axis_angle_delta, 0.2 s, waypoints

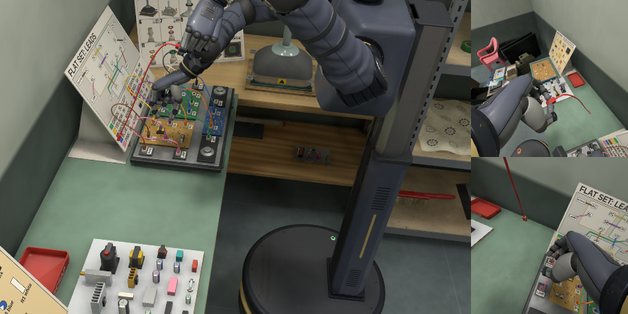R 540 47 968, 1 34 -94, 100 -1 0, 13, tips 15 27 124, 15 67 125, 6 43 74, -10 40 66, -22 39 60. L 478 161 1242, 42 -1 -91, -1 -100 0, 2, tips 19 -34 106, 19 -57 107, 7 -45 63, -11 -43 56, -22 -42 51. Base. Camera 308 1279 1899, 1 -76 -65, -99 -8 7

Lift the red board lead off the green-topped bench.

right position: 0.0 0.0 0.0; thumb: 0.0 0.1 0.0; index: 0.0 0.0 0.0; middle: 0.0 0.0 0.0; ring: 0.0 0.0 0.0; little: 0.0 0.0 0.0
left gripper: 0.0; thumb: 0.1 -0.5 -0.2; index: 0.1 0.6 -0.4; middle: 0.0 0.0 0.0; ring: 0.0 0.0 0.0; little: 0.1 0.1 0.0
base: 0.0 0.0 0.0
